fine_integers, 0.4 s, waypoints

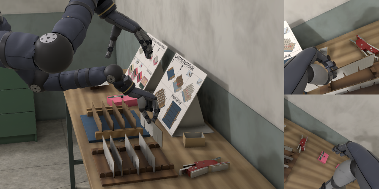R 558 -69 463, 0 0 -100, 100 0 0, 96, tips 15 -12 123, 21 106 124, 4 106 125, -13 107 122, -28 104 102. L 648 198 144, 15 -23 -96, -95 -29 -8, 0, tips 15 -41 124, 24 -54 126, 7 -55 125, -10 -41 57, -21 -40 52. Base. Camera 509 -1454 789, 6 95 -31, 100 -7 -1
55842,-6922,46285,-22208,-22209,10,9600,1492,-1205,12306,2112,10565,12424,394,10632,12532,-1256,10668,12163,-2816,10435,10223,64764,19837,14409,24183,-18147,3975,0,1494,-4139,12440,2365,-5402,12573,683,-5456,12491,-970,-4092,5741,-2139,-4043,5224,0,0,0

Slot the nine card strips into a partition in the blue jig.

55800,-6928,46306,-22215,-22213,5,9600,1492,-1200,12307,2112,10562,12425,393,10631,12533,-1256,10666,12164,-2816,10434,10224,61908,24649,14393,27025,-14456,4126,0,1686,-5973,11697,2186,-4564,12246,583,-4656,12091,-1017,-4331,5559,-2161,-4194,5076,6,1,0
